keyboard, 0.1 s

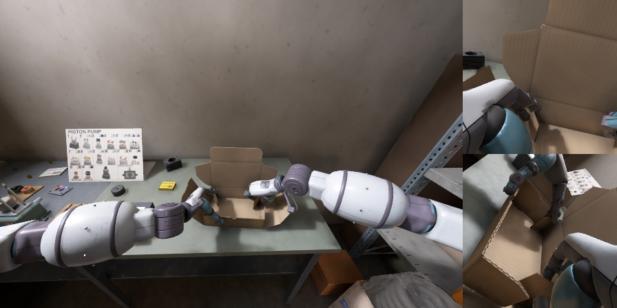R 127 575 496, 6 94 34, -95 -5 31, 8, tips 24 38 133, 26 80 135, 9 53 94. L -63 555 450, 63 73 24, 31 4 -95, 119, tips 21 21 148, 36 -129 154, 4 -126 154. Base. Head 0 33. Camera 622, 0 54 84, 100 0 0

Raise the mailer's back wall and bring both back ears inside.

R> d2 r1 s1 q3 L> x5
